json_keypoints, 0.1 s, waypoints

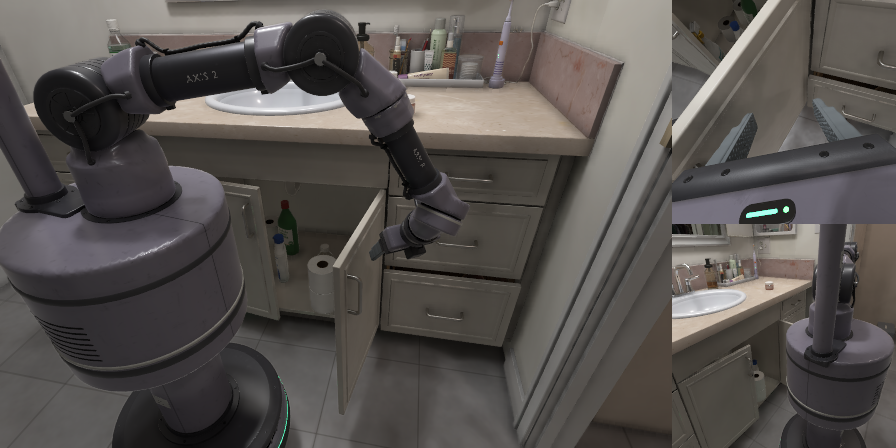R 328 -396 511, 49 41 -77, 64 -77 0, 79. Camera -365 -531 1043, 78 31 -55, 35 -94 -3
{"arm": {"points": [269.3, -445.3, 603.7, 296.4, -358.4, 511.1, 359.6, -434.5, 511.1]}}

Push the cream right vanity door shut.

{"arm": {"points": [268.8, -444.7, 603.8, 296.2, -358.7, 510.5, 359.2, -434.9, 511.2]}}
